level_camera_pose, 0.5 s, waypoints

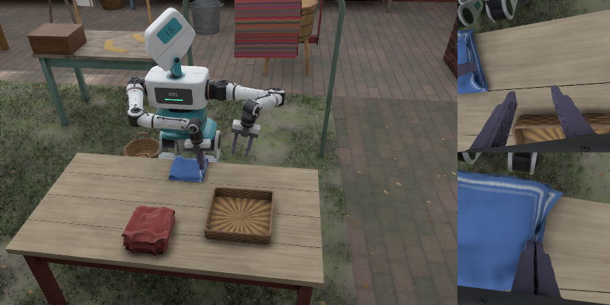R -178 1294 1593, 8 100 -2, 99 -8 -15, 2. L 23 1153 1525, -21 98 -2, 97 20 -14, 56. Base. Camera 2106, -2 60 80, 100 3 0
R456824648508600498599492485002 L506788631479598498597520486056 B500500500

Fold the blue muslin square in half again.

R458824648511599498598488485022
